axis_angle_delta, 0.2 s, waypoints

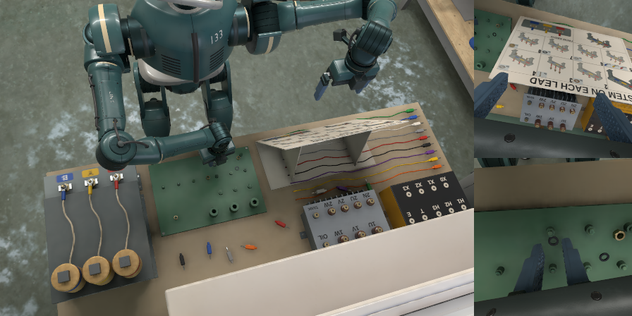R 317 35 812, -1 0 -100, -18 98 0, 24. L 330 349 1182, 0 0 -100, 0 100 0, 110. Base. Camera 763 -141 1987, -35 20 -92, 25 96 11

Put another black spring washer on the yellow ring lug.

right position: 0.1 0.0 -0.5; rotation: 0.78 -0.51 -0.36 0.2
left position: 0.0 0.0 0.0
